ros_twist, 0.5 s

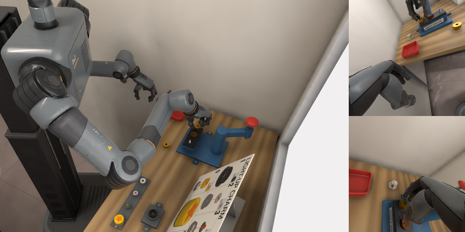R 551 31 86, -1 0 -100, 88 47 -1, 31, tips 16 23 123, 26 70 124, 6 70 124, -13 40 66. L 313 236 44, -10 -1 -99, -99 -5 10, 40, tips 17 -18 123, 26 -75 124, 6 -75 125, -13 -40 67. Base. Camera 386 -759 932, 6 70 -71, 100 -2 6

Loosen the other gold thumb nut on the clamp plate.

right_twist: {linear: {x: 0.005, y: -0.002, z: -0.009}, angular: {x: 0.00, y: 0.00, z: -2.24}}
right_gripper: {position: 0.031}
right_thumb: {thumb_x: 0.000, thumb_y: 0.000, thumb_z: 0.000}
right_index: {index_x: 0.000, index_y: 0.000, index_z: 0.000}
right_middle: {middle_x: 0.000, middle_y: 0.000, middle_z: 0.000}
right_ring: {ring_x: 0.000, ring_y: 0.000, ring_z: 0.000}
left_twist: {linear: {x: 0.000, y: 0.000, z: 0.000}, angular: {x: 0.00, y: 0.00, z: 0.00}}
left_gripper: {position: 0.041}
left_thumb: {thumb_x: 0.000, thumb_y: 0.000, thumb_z: 0.000}
left_index: {index_x: 0.000, index_y: 0.000, index_z: 0.000}
left_middle: {middle_x: 0.000, middle_y: 0.000, middle_z: 0.000}
left_ring: {ring_x: 0.000, ring_y: 0.000, ring_z: 0.000}
cmd_vel: {linear: {x: 0.000, y: 0.000}, angular: {z: 0.000}}
